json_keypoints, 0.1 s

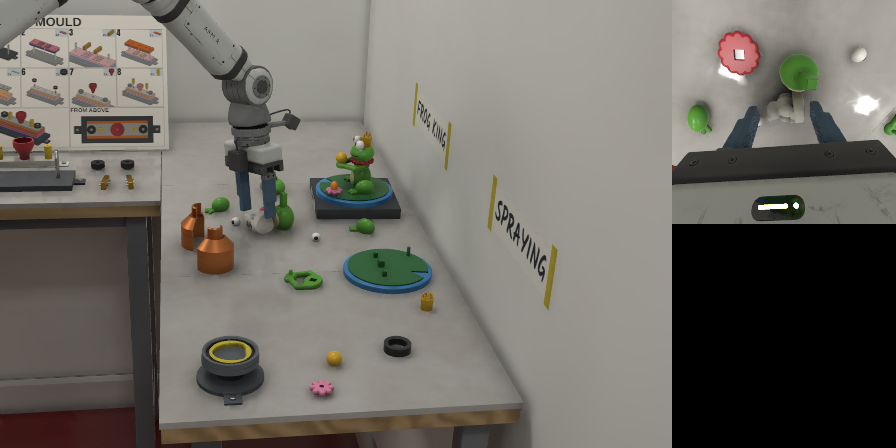R 668 145 42, 5 -13 -99, 36 -92 14, 61. Camera 186 -1394 732, 35 84 -41, 93 -36 4
{"arm": {"points": [661.2, 160.5, 161.3, 653.0, 182.6, 36.9, 682.1, 107.9, 48.0]}}

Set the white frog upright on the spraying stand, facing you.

{"arm": {"points": [661.8, 158.2, 148.3, 654.0, 180.8, 23.9, 683.0, 106.1, 34.9]}}
